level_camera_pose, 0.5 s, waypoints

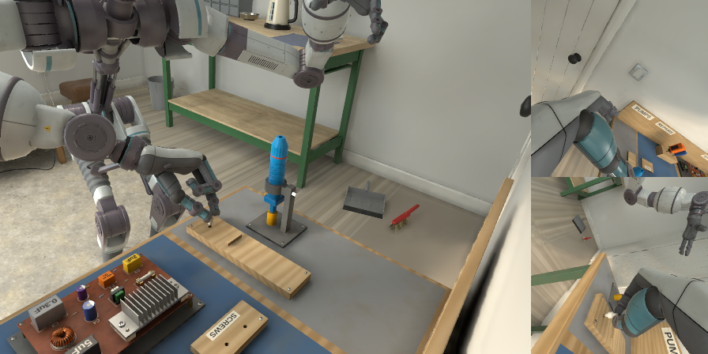R -78 432 597, 61 70 -38, 65 -17 74, 0, tips 22 48 153, 25 69 155, 9 55 82. L 184 87 868, -42 40 -81, -90 -27 33, 119, tips 21 14 152, 30 -130 154, 6 -130 154. Camera 488, 4 50 86, 100 -8 0
R480608399561570462565483574000t500500500i500500500m500500500 L546522467458540419410473533119t500500500i500500500m500500500

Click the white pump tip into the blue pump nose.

R480610399t500504499i501496499m500499501
